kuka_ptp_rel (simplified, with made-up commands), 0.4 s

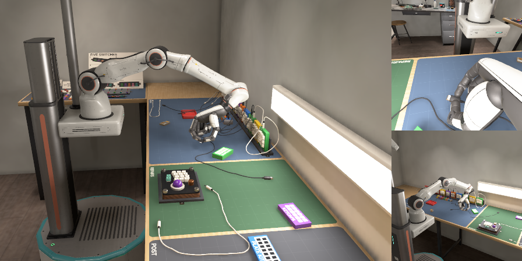R joints 15 63 54 -146 -133 74, 571 -255 38, -22 -45 -87, -88 47 -2, 1, tips 25 49 155, 26 80 157, 9 63 91, -14 60 81, -31 58 74. Torso joints 498. Base. Camera 352 -1754 659, 12 93 -35, 99 -12 1

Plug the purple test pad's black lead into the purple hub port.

PTP_REL {A1 4.60, A2 -5.33, A3 1.64, A4 8.72, A5 2.18, A6 -1.93}
GRIP(0.0)
SET_thumb({thumb_x 0.4, thumb_y 1.3, thumb_z 0.1})
SET_index({index_x 0.3, index_y -1.4, index_z -1.2})
SET_middle({middle_x 0.0, middle_y -0.2, middle_z -1.0})
